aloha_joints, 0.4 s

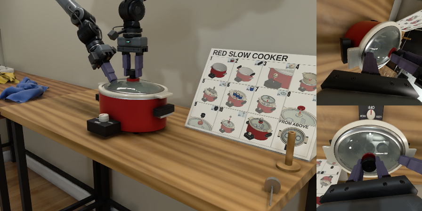R joints 80 35 -109 120 -72 -19 156, 336 -146 187, 0 0 -100, -29 96 0, 37. L joints 73 31 -121 112 -16 -14 -26, 330 -33 154, 3 -65 -76, 4 -76 65, 0. Torso joints 697. Base. Camera -361 -991 369, 67 69 -26, 72 -70 0
[1.277, 0.547, -2.114, 1.958, -0.271, -0.251, -0.454, 0.00, 1.404, 0.612, -1.900, 2.094, -1.265, -0.325, 2.730, 0.39, 0.697, 0.000, 0.000, 0.000]

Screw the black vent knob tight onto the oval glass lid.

[1.270, 0.539, -2.118, 1.947, -0.273, -0.254, -0.454, 0.01, 1.400, 0.611, -1.892, 2.092, -1.270, -0.324, 2.783, 0.33, 0.696, 0.000, 0.000, 0.001]
